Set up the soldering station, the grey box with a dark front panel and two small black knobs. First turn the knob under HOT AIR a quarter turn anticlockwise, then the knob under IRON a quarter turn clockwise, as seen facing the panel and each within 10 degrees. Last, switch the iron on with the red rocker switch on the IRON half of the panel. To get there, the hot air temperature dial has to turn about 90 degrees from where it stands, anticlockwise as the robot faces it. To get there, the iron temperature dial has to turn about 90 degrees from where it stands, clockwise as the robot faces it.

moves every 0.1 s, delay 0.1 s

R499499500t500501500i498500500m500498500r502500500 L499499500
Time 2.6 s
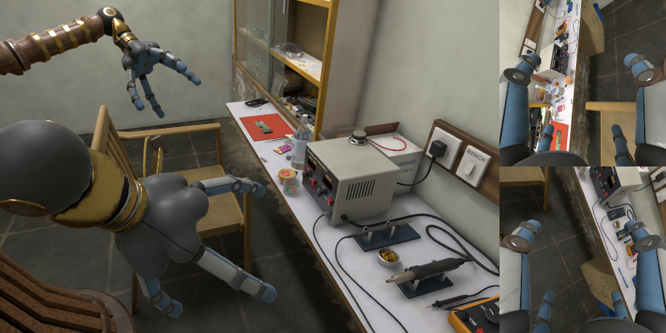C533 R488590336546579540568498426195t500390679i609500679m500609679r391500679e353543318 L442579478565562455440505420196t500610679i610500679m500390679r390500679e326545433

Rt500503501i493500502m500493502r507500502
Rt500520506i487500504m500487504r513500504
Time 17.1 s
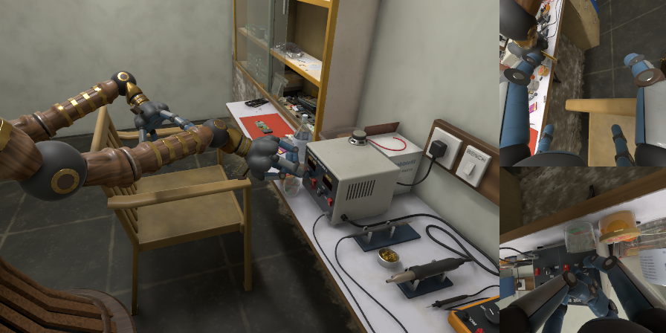C533 R539630447588547499539428558000t500535615i516500680m500494640r482498682e412576368 L442626478565562455440504420196t500610679i610500679m500390679r390500679e326595433

R500500499i505500500r495500500
Rt500499505i505500500
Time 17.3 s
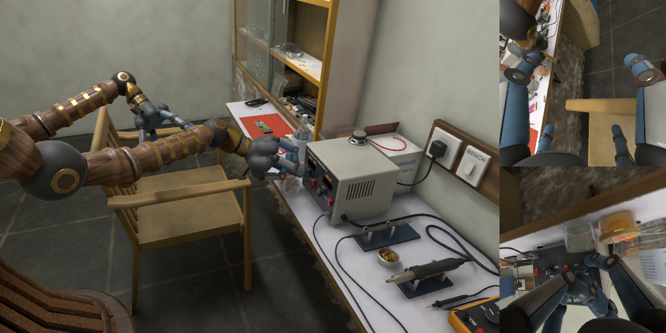C533 R540630447588547499539428558000t500534615i519500680m500493639r479498682e412576368 L442626478565562455440504420196t500610679i610500679m500390679r390500679e326595433

Rt500500506i505500500r498501499
Rt500500507i504500500r497502500
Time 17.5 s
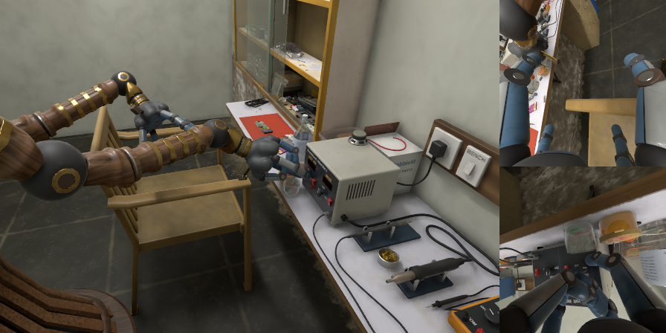C533 R540630447588547499539428558000t500535615i522500680m500493639r478498682e412576369 L442626478565562455440504420196t500610679i610500679m500390679r390500679e326595433

Ri502500499r496502500
Rr497501500
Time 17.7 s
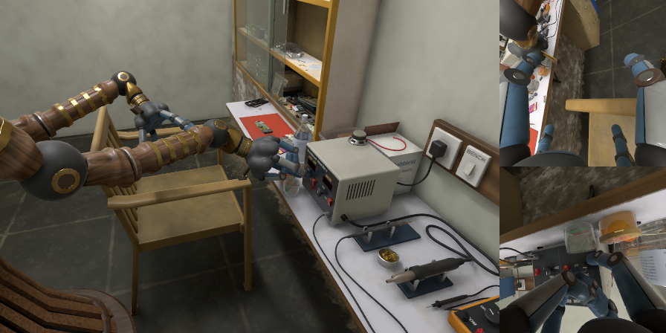C533 R540630447588547499539428558000t500535615i524500680m500493639r477498681e412576368 L442626478565562455440504420196t500610679i610500679m500390679r390500679e326595433

Rt500498504r498501499
hold
Rr501500499
Rt500499505r501500499
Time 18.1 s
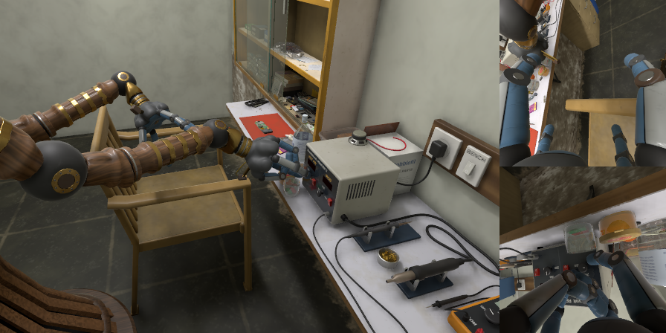C533 R540630447588547499539428558000t500535615i524500679m500494640r474500681e412576368 L442626478565562455440504420196t500610679i610500679m500390679r390500679e326595433

R497497498500500499500r501500499
R486492495497500498500t500500506r501500499e488506498
R476487490494500497500t500500507
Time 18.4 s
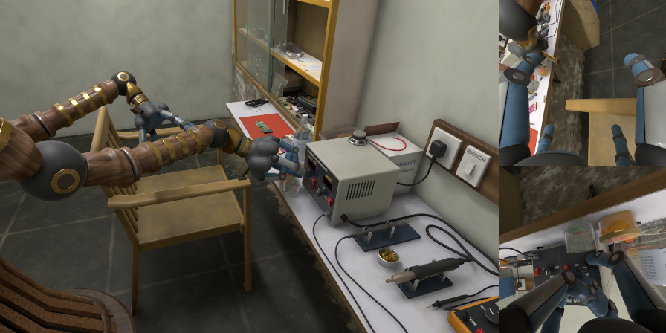C533 R539630447589546499538428558000t500534615i524500679m500493639r475500680e412576368 L442626478565562455440504420196t500610679i610500679m500390679r390500679e326595433

R483488478492500497500m500494492
R497494466492501497500m500494492
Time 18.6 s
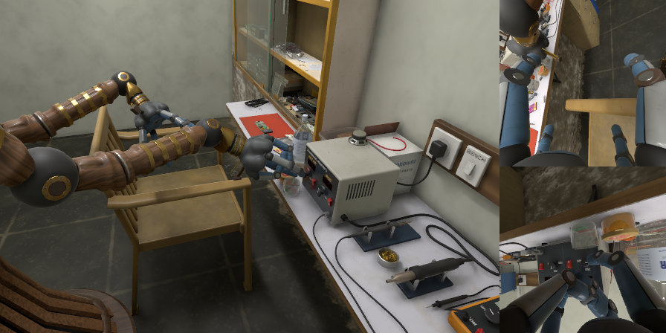C533 R534627445589545497537430561000t500535615i524500679m500493639r476500679e407579366 L442626478565562455440504420196t500610679i610500679m500390679r390500679e326594433

R509500462493501497500t500498504m500494492
R515504465493500497500m500494492
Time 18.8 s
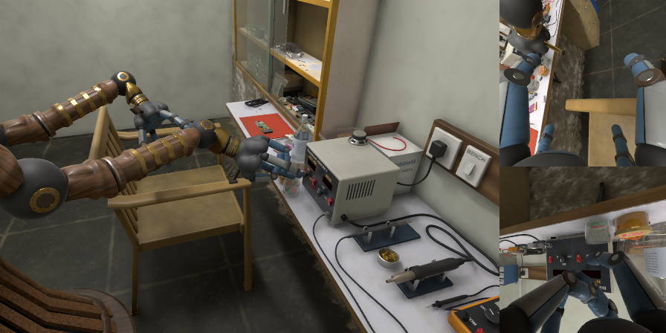C533 R533626438590543494536433565000t500535615i524500679m500494639r476500679e404582361 L441626478565562455440504420196t500610679i610500679m500390679r390500679e326594433

R520506472493500497500
R523508480493500497500m500495492
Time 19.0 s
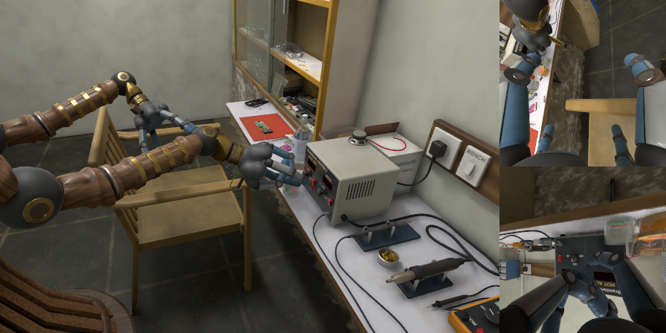C533 R537627430591540492534436569000t500534615i524500679m500493639r476500679e404583358 L442626478565562455440504420196t500610679i610500679m500390679r390500679e326595433

R521507489495501497500t500500505m500495491
R515505495497500498500t500500506
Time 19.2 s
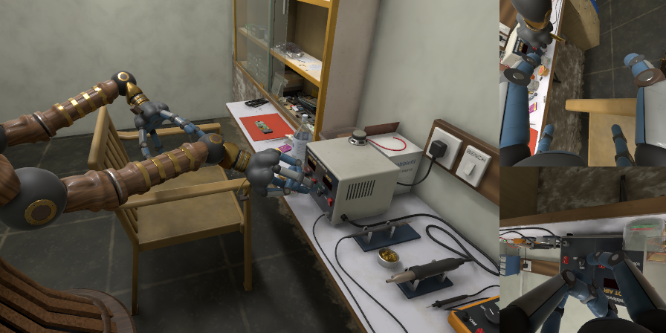C533 R541628426592539491533439571000t500534615i524500679m500493639r476500679e407582358 L442626478565562455440504420196t500610679i610500679m500390679r390500679e326595433

R507501498t500500507
hold
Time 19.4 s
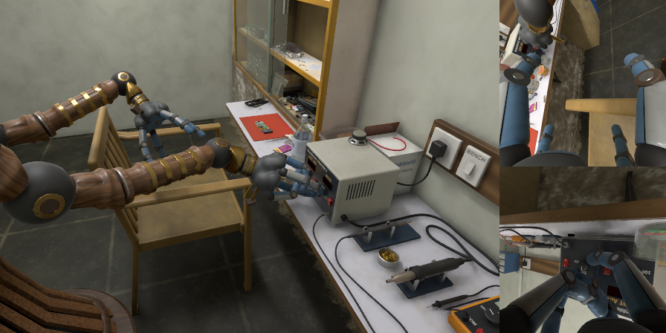C533 R546630425593536489532441574000t500535615i524500679m500493638r476500679e410581359 L442626478565562455440504420196t500610679i610500679m500390679r390500679e326595433

Rm500495492
Rt500499504m500494492
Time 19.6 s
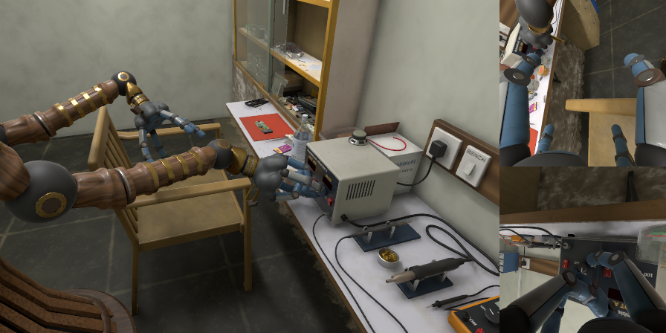C533 R546630424593536489532441574000t500535615i524500679m500494639r476500679e410581359 L442626478565562455440504420196t500610679i610500679m500390679r390500679e326595433

Rt500498504i495500500r505500500
hold
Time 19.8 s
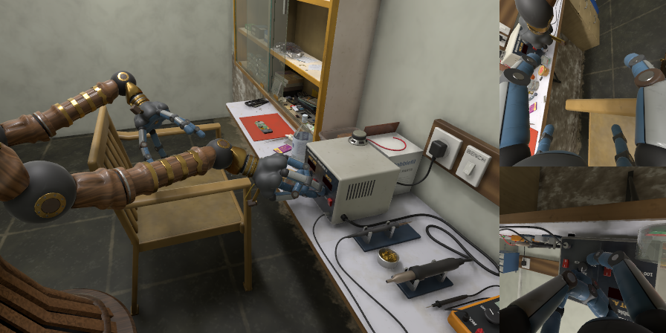C533 R546630424593536489532441574000t500535615i524500679m500494639r476500679e410581359 L442626478565562455440504420196t500610679i610500679m500390679r390500679e326594433

Rt500499505i495500500r505500500
Ri495500500r505500500
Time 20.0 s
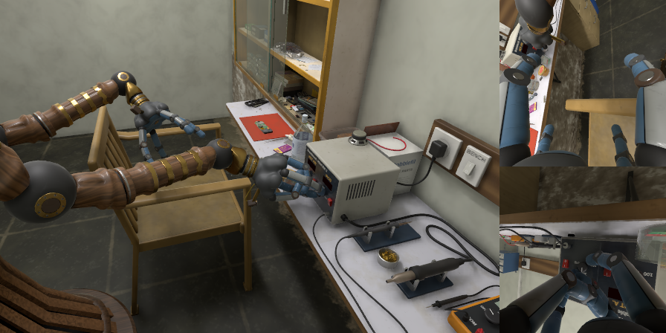C533 R546630424593536489532441574000t500534615i521500679m500493639r479500679e410581359 L442626478565562455440504420196t500610679i610500679m500390679r390500679e326595433

Rt500500506i495500500r505500500
Rt500500507i494500499r506500499
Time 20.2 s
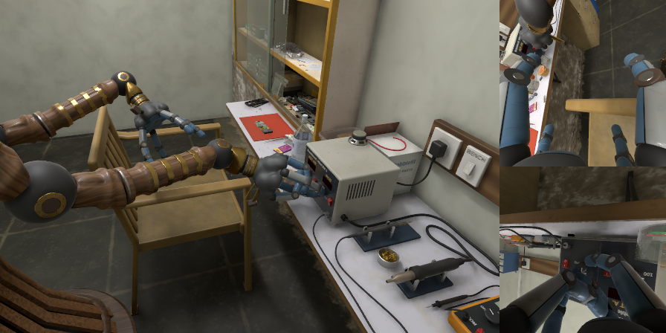C533 R546630424593536489532441574000t500535615i519500680m500493639r481500680e410581359 L442626478565562455440504420196t500610679i610500679m500390679r390500679e326595433

Ri493500498r506500499
Ri491500497r508500498
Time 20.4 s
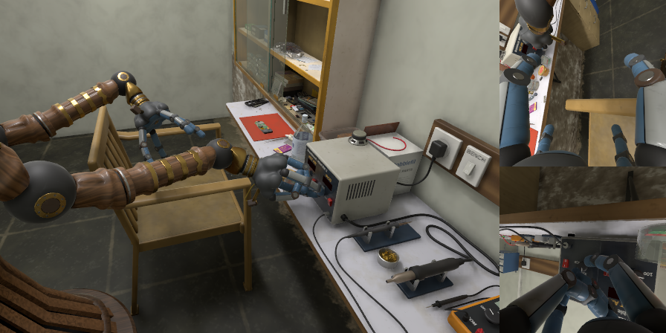C533 R546630424593536489532441574000t500535615i517500680m500493639r482500680e410581359 L442626478565562455440504420196t500610679i610500679m500390679r390500679e326595433

Rt500498504
Rr508501496
hold
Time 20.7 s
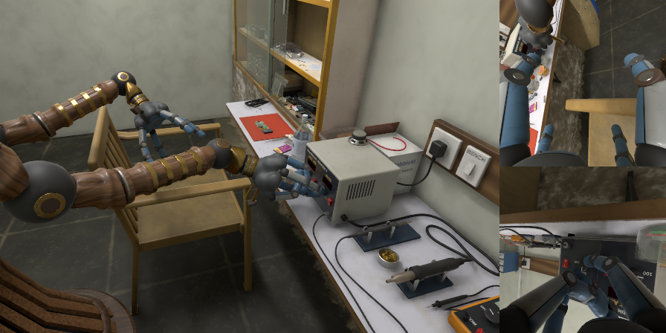C533 R546630424593536489532441574000t500535615i516500681m500493639r483500682e410581359 L442626478565562455440504420196t500610679i610500679m500390679r390500679e326595433

Rt500499505
hold
R501500498501500501500
R501499498508500503500
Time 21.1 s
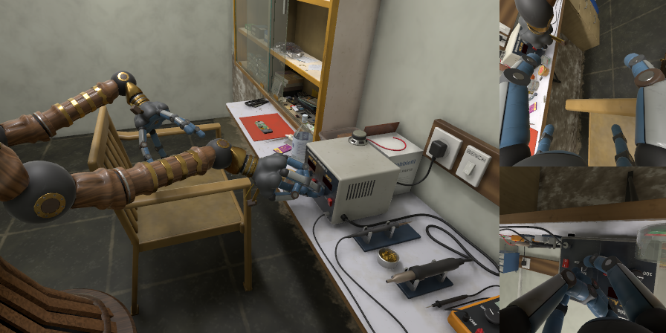C533 R546630424593536489532441574000t500534615i516500681m500493639r483500681e410581359 L442626478565562455440504420196t500610679i610500679m500390679r390500679e326595433

R501498498515500504500
R501498497518500505500
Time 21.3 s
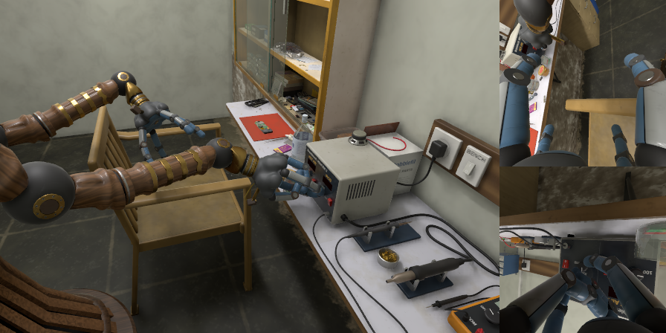C533 R546630424592537490533440573000t500534615i516500681m500493639r482500681e409581358 L442626478565562455440504420196t500610679i610500679m500390679r390500679e326595433

R501498497519500506500
R501498497519500506500
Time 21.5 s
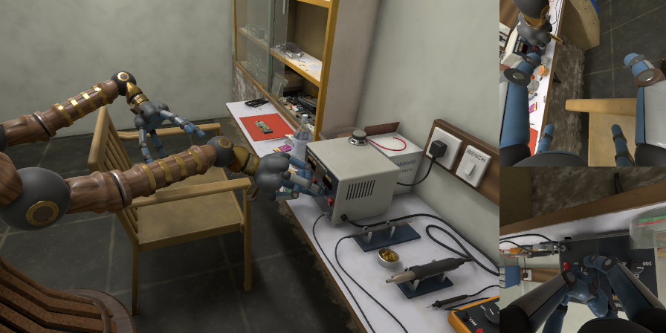C533 R546630424590543496536430562000t500534615i516499681m500493640r482500681e408583356 L442626478565562455440504420196t500610679i610500679m500390679r390500679e326595433

R501499497519500505500
R501498497518500505500
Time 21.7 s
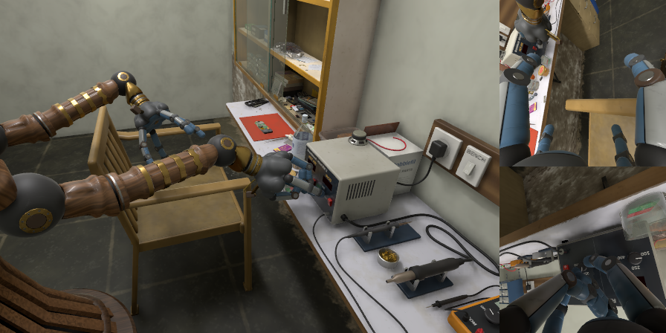C533 R546630424588547502539424552000t500534615i516499681m500493640r482500681e406584354 L442626478565562455440504420196t500610679i610500679m500390679r390500679e326595433

R501499497518500506500
R502499497519500506500
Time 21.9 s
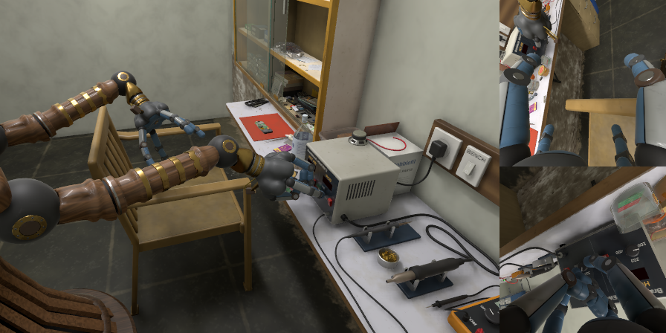C533 R546630424586550509543419541000t500534615i516499681m500493639r482500681e405585352 L442626478565562455440504420196t500610679i610500679m500390679r390500679e326595433

R501499497519500505500
R501499497519500505500
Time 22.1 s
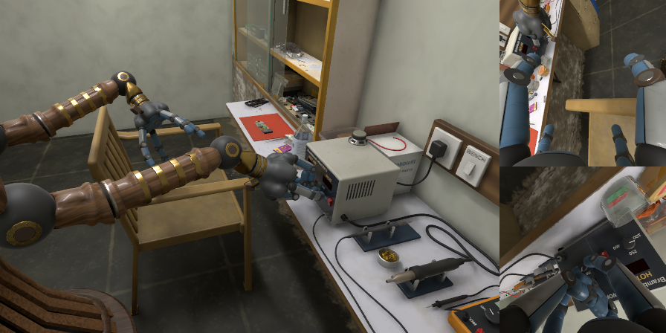C533 R546630424584552515547417529000t500534615i516499681m500493639r482500681e405586349 L442626478565562455440504420196t500610679i610500679m500390679r390500679e326595433

R501499497519499505500
R501499497519499505500
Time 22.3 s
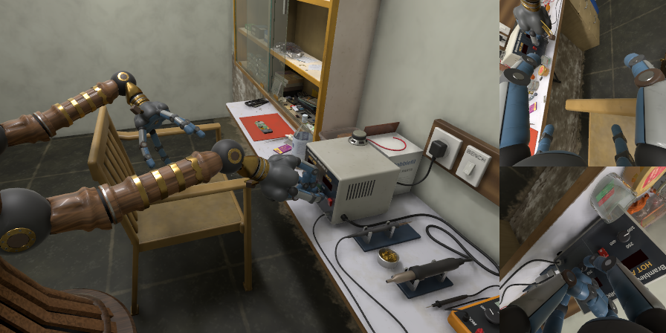C533 R546630423582553523550415517000t500534615i516500681m500493639r482501681e404587347 L442626478565562455440504420196t500610679i610500679m500390679r390500679e326595433

R501499497519500506500
R501499497519500506500
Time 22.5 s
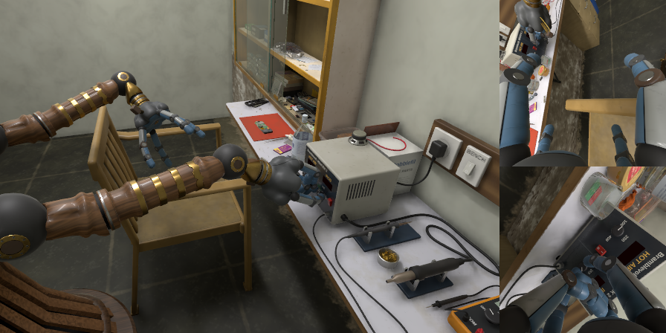C533 R546630423580552530553416506000t500534615i516499681m500493640r482500681e403588345 L442626478565562455440504420196t500610679i610500679m500390679r390500679e326595433

R501500498519499505500
R501500498519499505500
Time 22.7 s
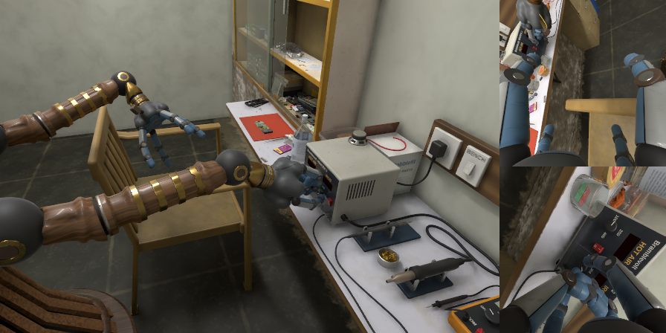C533 R546629423578552535557418496000t500534615i516499681m500493639r482500681e403588343 L442626478565562455440504420196t500610679i610500679m500390679r390500679e326595433

R501500498519500505500
R501500498518500505500
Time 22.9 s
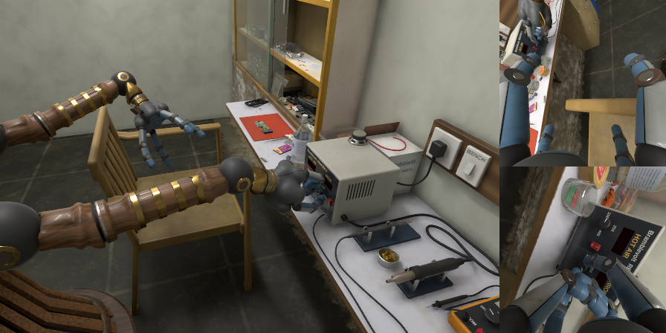C533 R547630423575549545561423483000t500534615i516499681m500493639r482500681e403589341 L442626478565562455440504420196t500610679i610500679m500390679r390500679e326595433

R501500498518499505500
R501500498519499505500
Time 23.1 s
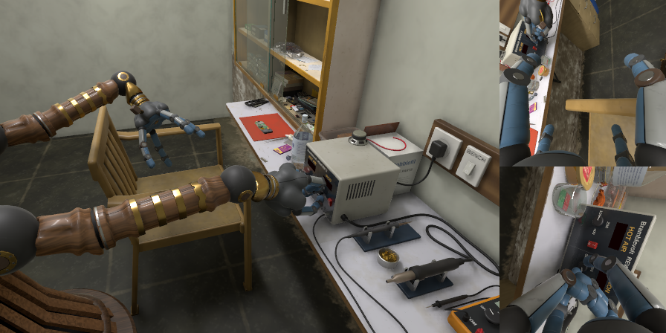C533 R547630423573546551564428472000t500534615i516499681m500493639r482501681e403589339 L442626478565562455440504420196t500610679i610500679m500390679r390500679e326595433

R501500498518500505500
R501499499511500503500
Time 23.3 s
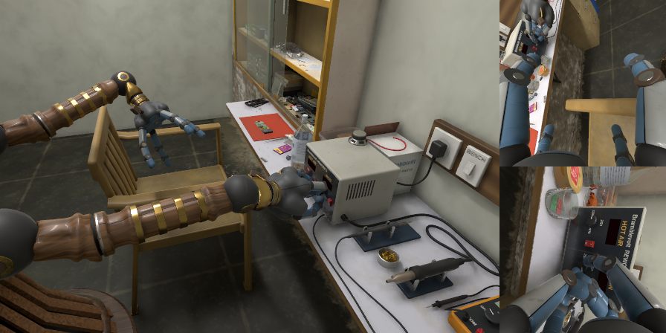C533 R547630422571541557567435463000t500534615i516499681m500493640r482501681e403589337 L442626478565562455440504420196t500610679i610500679m500390679r390500679e326595433

hold
hold
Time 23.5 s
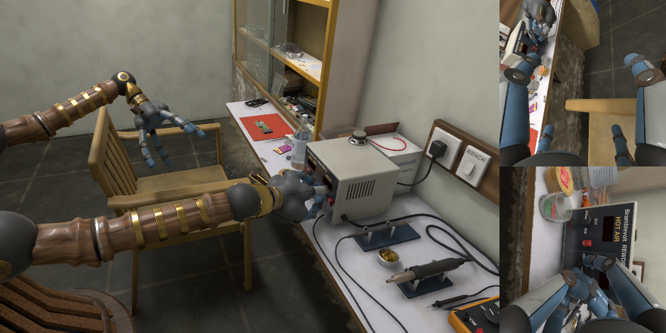C533 R547630422570538560568440458000t500534615i516499681m500493640r483500681e403589336 L442626478565562455440504420196t500610679i610500679m500390679r390500679e326595433

R500499500501500500500i505500500r495500500
Rt500500506
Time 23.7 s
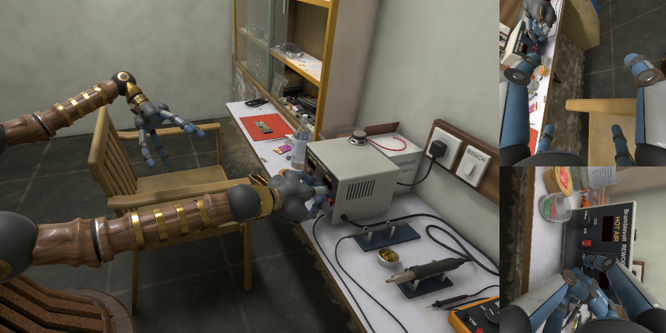C533 R547630422570538561569441457000t500534615i516499681m500493639r482500681e403589336 L442626478565562455440504420196t500610679i610500679m500390679r390500679e326595433

Rt500500507i505500500m500495491r495500500
Ri505500501r495500501
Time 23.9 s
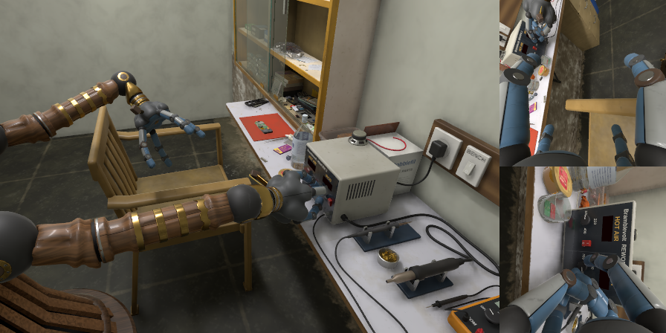C533 R547630422570537561569441457000t500535615i519499680m500493639r480500681e404589336 L442626478565562455440504420196t500610679i610500679m500390679r390500679e326595433

Ri504501500r497500500
Ri504501500m500495492r498500499
